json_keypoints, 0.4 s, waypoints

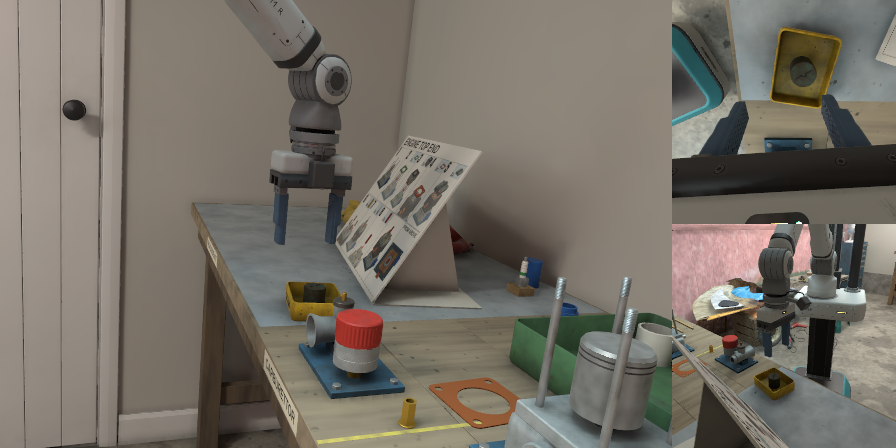R 667 -42 122, 0 0 -100, 94 -33 0, 70. Camera 123 -641 307, 70 69 -20, 71 -69 10
{"arm": {"points": [667.5, -42.6, 242.1, 624.5, -27.6, 122.2, 709.8, -57.2, 122.0]}}

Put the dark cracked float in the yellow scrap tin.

{"arm": {"points": [614.2, -39.2, 286.8, 570.9, -24.2, 167.0, 656.1, -53.8, 166.5]}}
